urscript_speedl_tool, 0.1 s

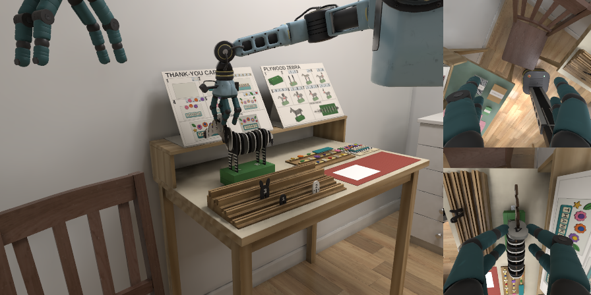R 3 186 1035, -3 100 6, -55 -7 84, 26, tips 19 -20 131, 19 22 132, -19 27 131, -19 -28 131. L -205 -20 457, 0 100 0, 45 0 89, 112, tips 19 66 131, 19 -66 131, -19 -66 131, -19 66 131. Base. Camera 427, -1 26 96, 100 4 0

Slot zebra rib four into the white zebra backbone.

speedl(in_tool([0.000, -0.003, 0.034, 0.00, 0.00, 0.00]), a=5) # right
rq_move(230) # right
set_thumb([0.000, 0.000, 0.000]) # right
set_index([0.000, 0.000, 0.000]) # right
set_middle([0.000, 0.000, 0.000]) # right
set_ring([0.000, 0.000, 0.000]) # right
speedl(in_tool([0.000, 0.000, 0.000, 0.00, 0.00, 0.00]), a=5) # left
rq_move(0) # left
set_thumb([0.000, 0.000, 0.000]) # left
set_index([0.000, 0.000, 0.000]) # left
set_middle([0.000, 0.000, 0.000]) # left
set_ring([0.000, 0.000, 0.000]) # left
set_base([0.000, 0.000, 0.00])
